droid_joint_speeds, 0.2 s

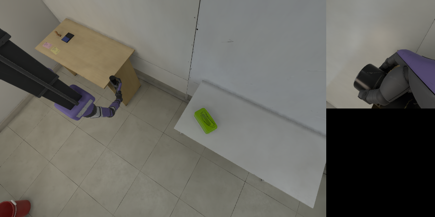R joints 53 10 43 6 62 107, 322 -425 10, 86 -22 45, -30 -95 10, 55, tips 34 4 123, 20 76 123, 6 74 121, -6 28 60, -17 31 56. Torso joints 178. Base. Camera -729 -21 1440, 25 -25 -94, -85 -52 -8

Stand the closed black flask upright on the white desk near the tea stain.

[0.00, 0.00, 0.00, 0.00, 0.00, 0.00, 0.56, 0.000, 0.000, 0.000, 0.000, 0.000, 0.000, 0.000, 0.000, 0.000, 0.000, 0.000, 0.000, 0.000, 0.000, 0.000, 0.000, 0.000, 0.000, 0.00]
